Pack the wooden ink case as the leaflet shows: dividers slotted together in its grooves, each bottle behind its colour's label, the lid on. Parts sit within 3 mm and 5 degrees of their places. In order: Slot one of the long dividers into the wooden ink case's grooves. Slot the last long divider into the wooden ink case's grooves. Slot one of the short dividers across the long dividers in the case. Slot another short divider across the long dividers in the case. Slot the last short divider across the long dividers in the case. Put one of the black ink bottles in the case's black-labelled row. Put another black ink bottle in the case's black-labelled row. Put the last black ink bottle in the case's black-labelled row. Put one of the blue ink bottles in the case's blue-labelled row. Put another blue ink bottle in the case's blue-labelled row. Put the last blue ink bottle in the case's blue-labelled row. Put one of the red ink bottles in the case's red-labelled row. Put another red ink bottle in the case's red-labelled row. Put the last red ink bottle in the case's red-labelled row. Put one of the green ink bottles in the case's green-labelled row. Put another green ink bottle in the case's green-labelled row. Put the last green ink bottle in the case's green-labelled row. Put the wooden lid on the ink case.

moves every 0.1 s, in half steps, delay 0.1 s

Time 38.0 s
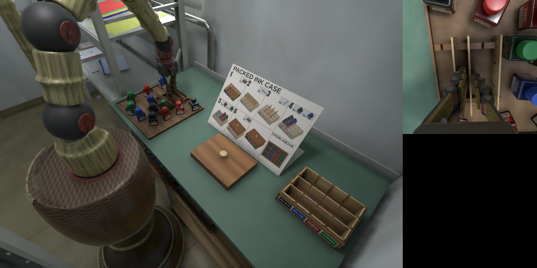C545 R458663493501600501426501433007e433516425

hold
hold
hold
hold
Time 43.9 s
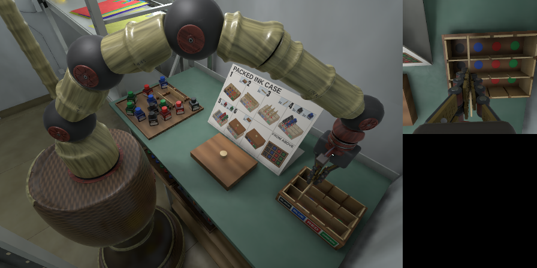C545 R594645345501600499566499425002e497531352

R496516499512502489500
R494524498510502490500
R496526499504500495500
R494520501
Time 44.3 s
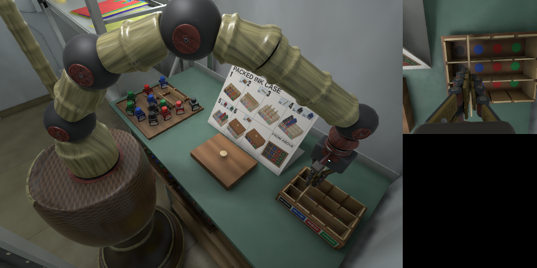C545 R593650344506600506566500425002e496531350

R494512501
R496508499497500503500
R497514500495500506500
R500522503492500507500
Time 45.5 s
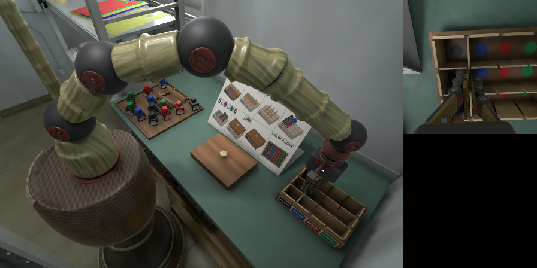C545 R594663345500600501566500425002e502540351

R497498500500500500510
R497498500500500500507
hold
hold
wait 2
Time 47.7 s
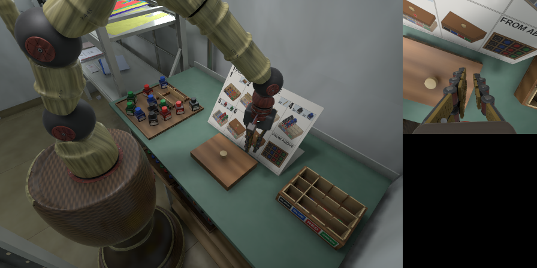C545 R545647385501600500591499458013e465506371

R424498588502482501500
R425500589502472501500
R428498589502466501500
R428498589502464501500
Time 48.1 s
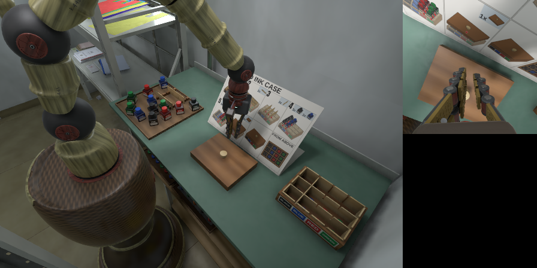C545 R529647404501600500596499474013e457503379

R430498590502464501500
R430498590502466501500
R431498591502468501500
R433498592502468501500
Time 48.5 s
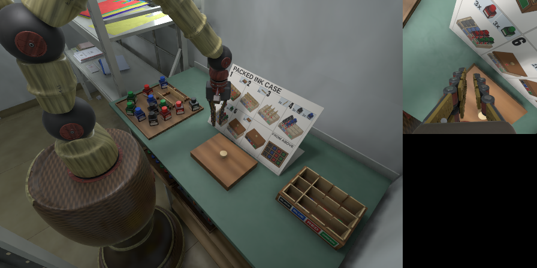C545 R514648424501600499600499499013e450502387

R433498592502468501500
R434498591503470503500
R434498591503472503500
R434498594502472501500
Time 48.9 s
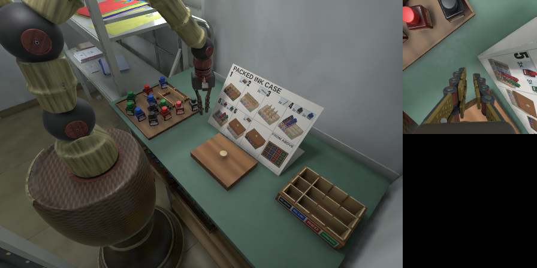C545 R499648444501600500598499521013e444503395

R434498594502472501500
R434496594502474501500
R436496595503474503500
R436498595503474503500
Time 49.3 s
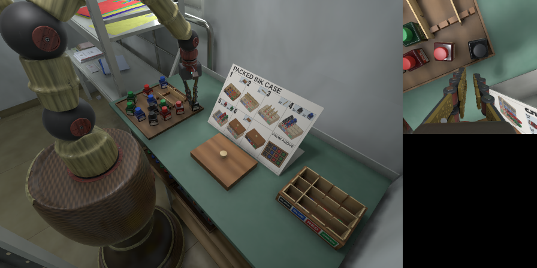C545 R485648464501600499591499540013e440505405

R434498594502474501500
R435498596502474501500
R437498593503474500500
R441498586502476501500
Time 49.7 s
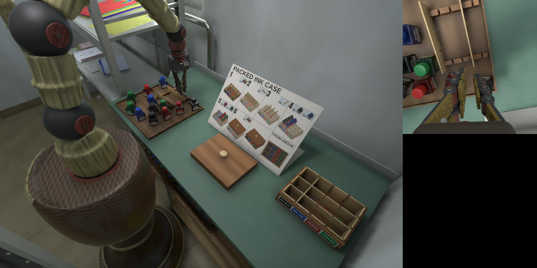C545 R471648484501600499582499557013e435508416

R452496569503480503500
R469496544503488503500
R485496521503494500500
hold
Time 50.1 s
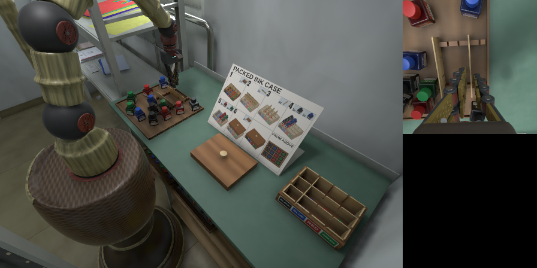C545 R462649497501600500574500567013e432511421

hold
hold
Re507502516
hold
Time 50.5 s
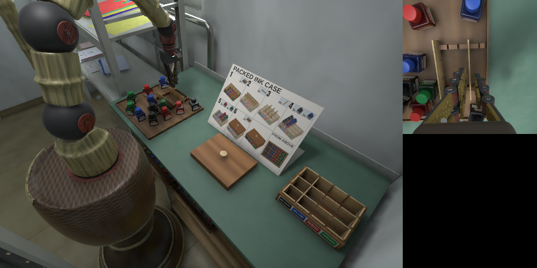C545 R462649498501600500574499567013e432511422

hold
hold
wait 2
R499498494
R501498493
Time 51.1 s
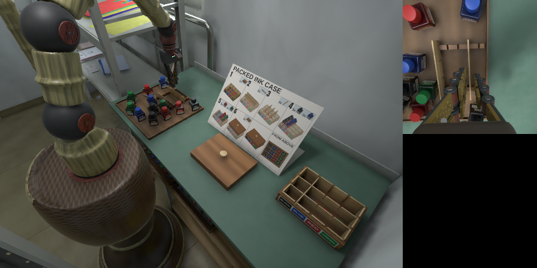C545 R462649498501600500574499567013e432511422

hold
hold
R500498497
R500516497
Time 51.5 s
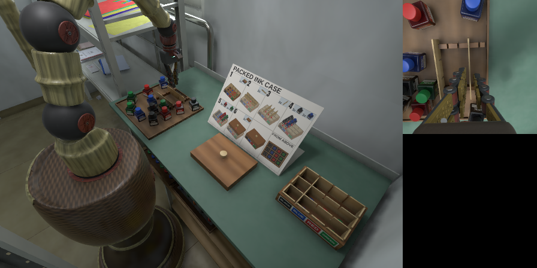C545 R462649497501600500574499567013e432511422

R501536496499500502500
R501548496
R501548498
R498540496
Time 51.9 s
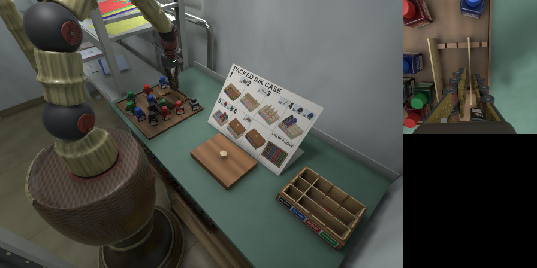C545 R463657497500600500574500567013e435516426

R498528496503500500487
R498512496
R500502497
hold
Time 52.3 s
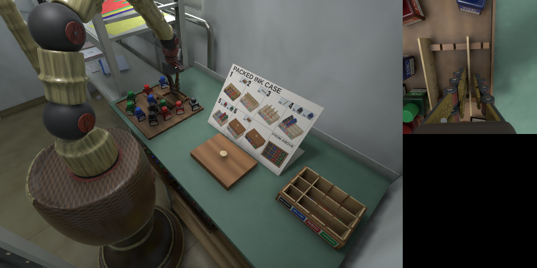C545 R463663497500600500574500567013e435518428

hold
hold
hold
hold
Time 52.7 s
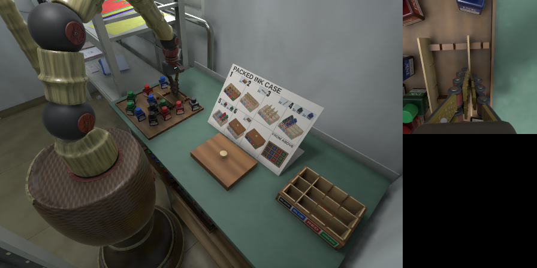C545 R463663497500600500574500567002e436518428

hold
hold
hold
R498496499
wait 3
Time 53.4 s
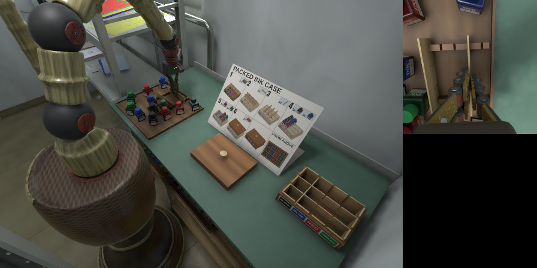C545 R463663497500600500574500567002e436518428

R498476499
R498450499
R500420497
R501402493
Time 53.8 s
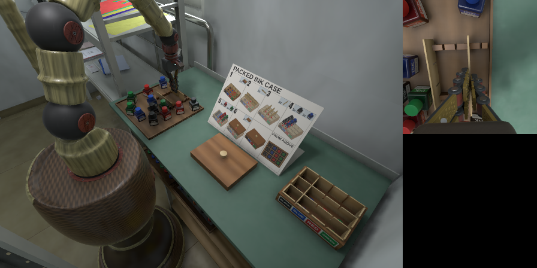C545 R463654497500600501574499567002e434513424

R509400476499504502500
R518412455499510502500
R532446428497516500500
R541478407498520499500
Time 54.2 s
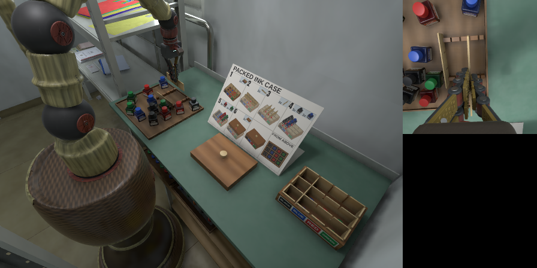C545 R467637489500600501578499562002e432503411

R546498398497524500500
R547500397497524500500
R546502396498524499500
R546502396498522499500
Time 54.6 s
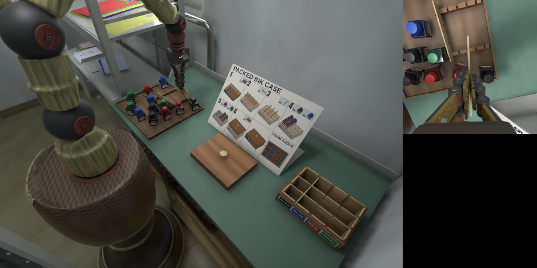C545 R477637468500600501588500548002e434499399

R546502396498522499500
R546502398498524499500
R545502397498524499500
R546502396498522499500
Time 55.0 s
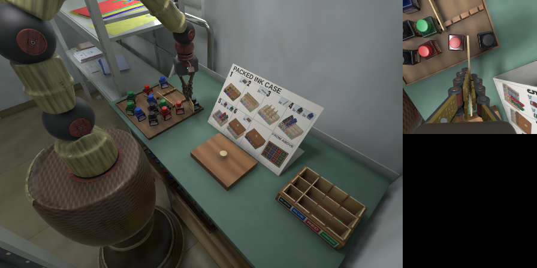C545 R487638446500600502595499532002e435496389

R547502397497522500500
R547502397497524500500
R547504397497524497500
R548502400497524497500
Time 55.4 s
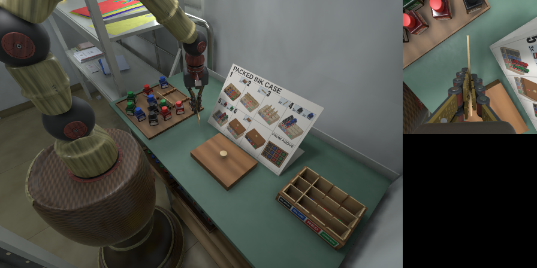C545 R498639425500600501599500516002e437495381

R551502399498524499500
R552502401497524500500
R558504403497524500500
R561502405497524497500
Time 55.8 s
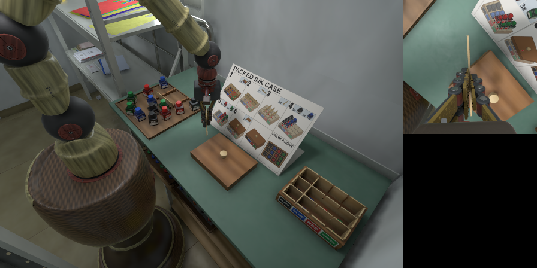C545 R509640405499600501600501499002e442496374

R564502408497524497500
R566502409498524499500
R569504412498524499500
R573502413498526499500
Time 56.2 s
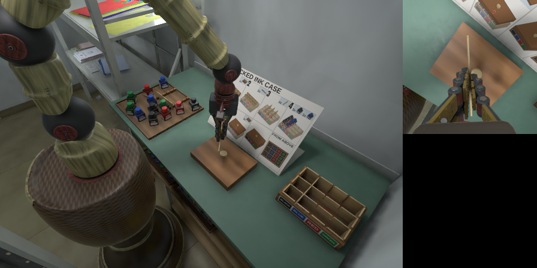C545 R524641386500600501598500481002e450498369

R575502417498526499500
R578502419498524499500
R582502425497524497500
R585502427497524497500
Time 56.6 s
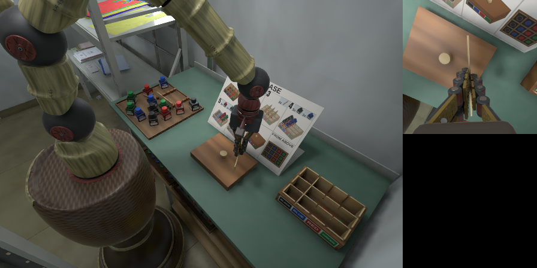C545 R540642369500600501593500463002e462503363

R588502430498522499500
R588502432498522499500
R590502437498522499500
R592502441498522499500
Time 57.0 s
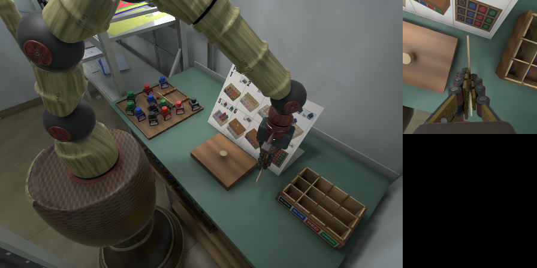C545 R559643355500600501586501449002e475510357

R595502446498522499500
R596502449498522499500
R597502453498520496500
R599500454498520496500
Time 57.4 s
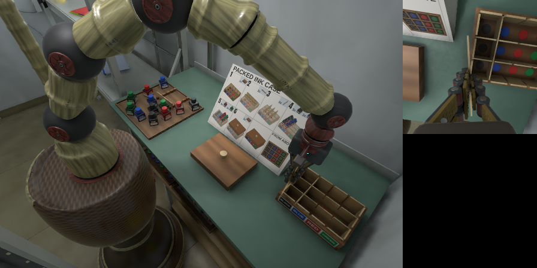C545 R580644343499600501577501436002e489522351

R597500460500520497500
R592500466500518497500
R566500476498514499500
R538498487498508499500
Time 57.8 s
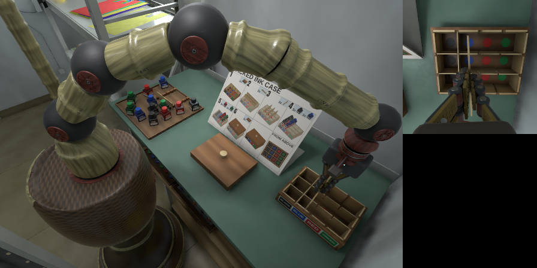C545 R599645336499600500568501426002e501537347

R518496497500504497500
R506494499500502497500
R500496500
hold
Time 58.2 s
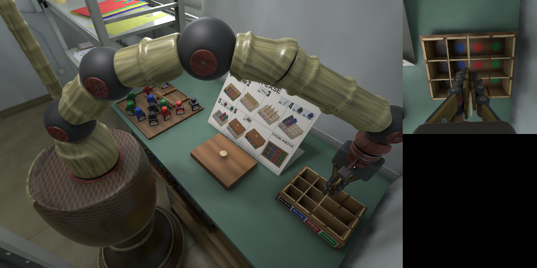C545 R602645335500600500566500425002e503539347

R499498502
hold
hold
hold
R495496503
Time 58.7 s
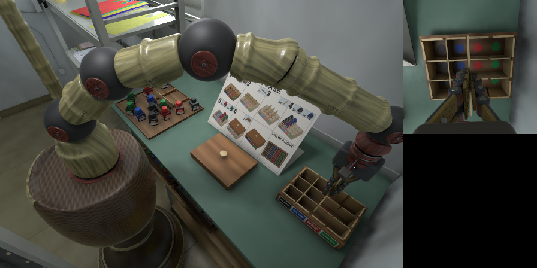C545 R602645335500600500566500425002e503539347

R493496505
hold
hold
hold
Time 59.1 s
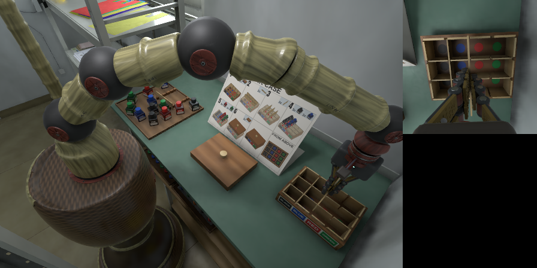C545 R602645335500600500566500425002e503539347

R496506499505500494500
R495518496510500488500
R495526496509500489500
R496526499
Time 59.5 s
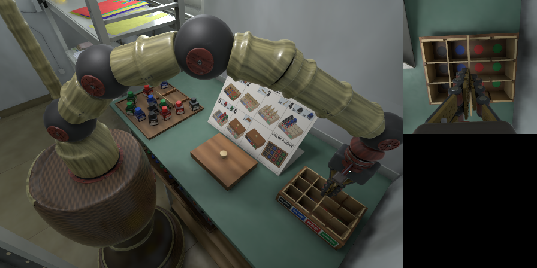C545 R602649335506600505566500425002e501538345

R494520501
R493510499
R494508498496500502500
R497512500493502505500
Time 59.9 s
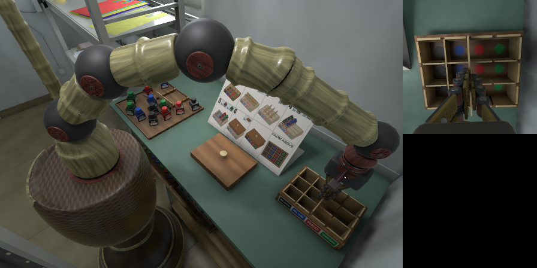C545 R601653334506600505566500425002e502539345

R499522504494500508500
R502530504494500508500
R500530503
R499526502497500500500
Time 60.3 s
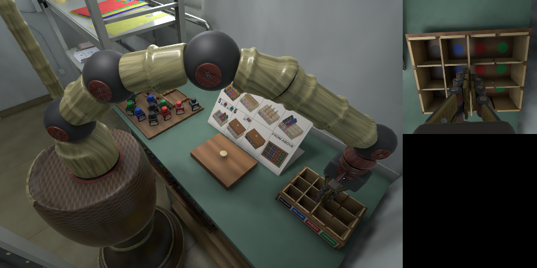C545 R602659335500600501566500425002e506545347

R496520502
R496512502
R497504500
hold
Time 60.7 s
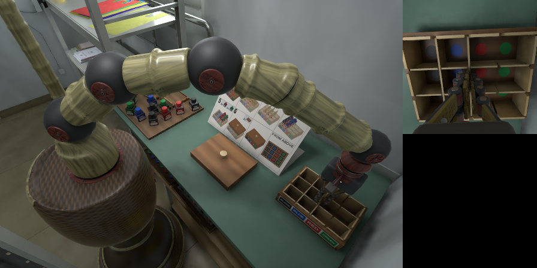C545 R602663335501600500566500425002e507547347

hold
R497500500500500500510
R496500502500500500507
hold
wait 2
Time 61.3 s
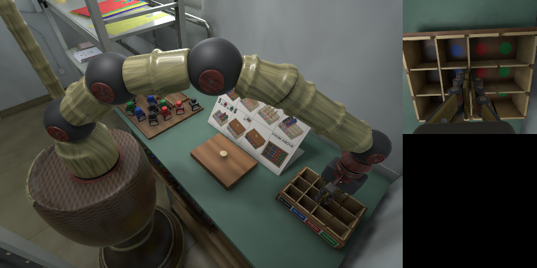C545 R602663335500600500566500425006e507548347

hold
R497480500
R497456500
R492430507
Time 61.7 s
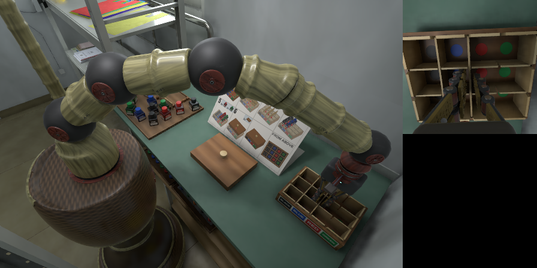C545 R602661335500600500566500425013e506545347

R481412518500496500500
R460426537500488500500
R437460559500482500500
R421490575500478500500
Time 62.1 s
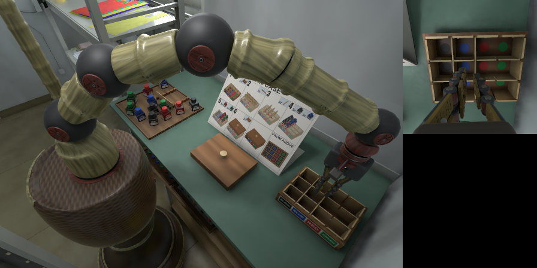C545 R596647340501600500570499429013e498532351

R419498578500476500500
R418498575500476503500
R417498577500476503500
R419498578502476501500
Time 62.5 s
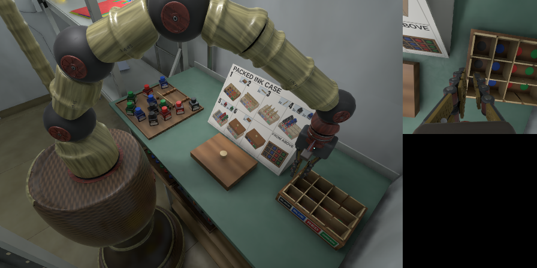C545 R580647356501600500581499442013e487520359

R419498578502476501500
R417498577502478501500
R419498578502478501500
R419498578500476503500
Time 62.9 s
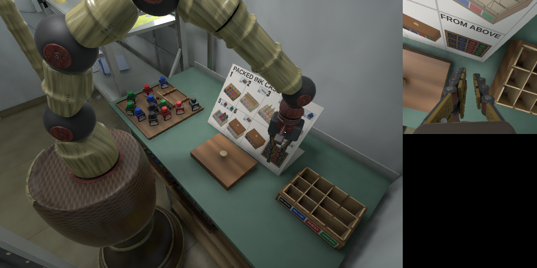C545 R562647373501600500590499457013e476512366

R420498577499476502500
R420498577500476500500
R418496575502476501500
R418498575502476501500
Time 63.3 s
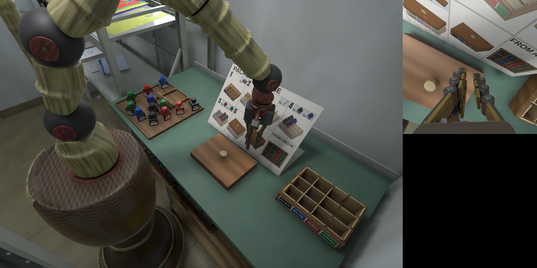C545 R545647390502600499596498474013e466507374

R420498574502478501500
R420498574502478501500
R421498575502476501500
R421498575502476501500
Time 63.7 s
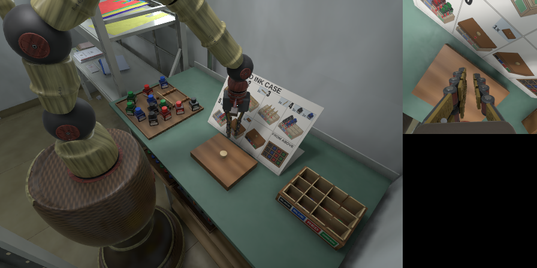C545 R528647406502600500600498490013e456503380

R420498574500476503500
R421498575500476503500
R421498575503476503500
R421498575503478503500
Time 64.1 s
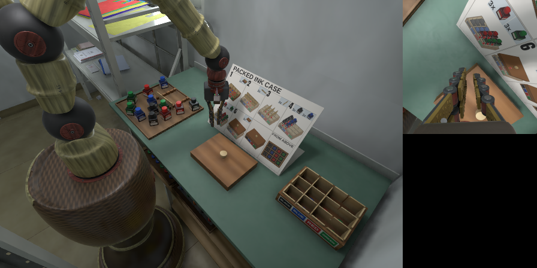C545 R511648423502600499600499508013e448501386

R420498574502478501500
R421498575502476501500
R421498575502476501500
R422498574503476503500
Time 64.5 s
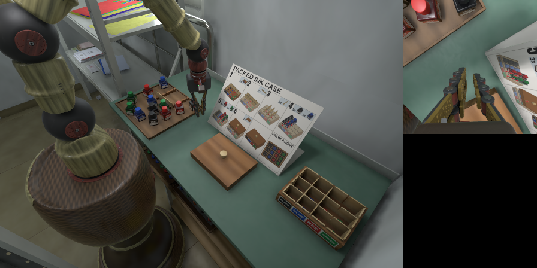C545 R494648439502600499597498525013e441500392

R422498574503476503500
R421498575502478501500
R420498577502478501500
R420498577500476503500
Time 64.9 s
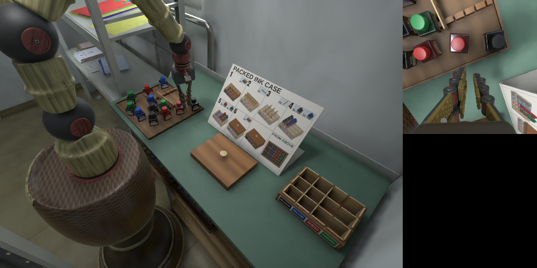C545 R477648456502600500591498542013e435501399

R423496576502476504500
R423496576503476503500
R421498575502476501500
R428498570502478501500
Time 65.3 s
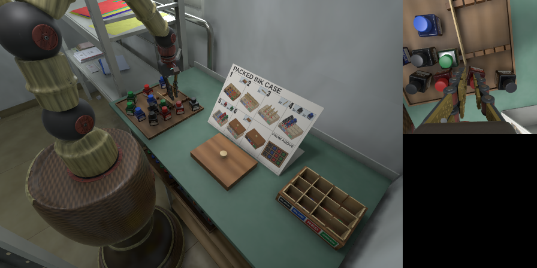C545 R460649472501600500582499557013e429503407

R438498561502482501500
R456496544503488503500
R474496525503492503500
R488496511
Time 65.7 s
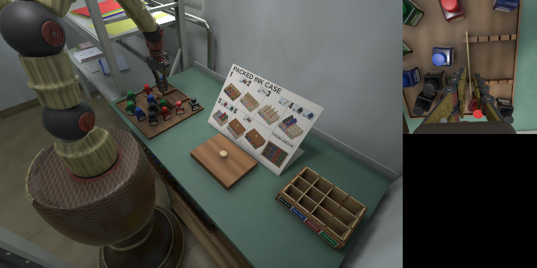C545 R448649484501600500575499567013e425505412

R496496502
hold
hold
hold
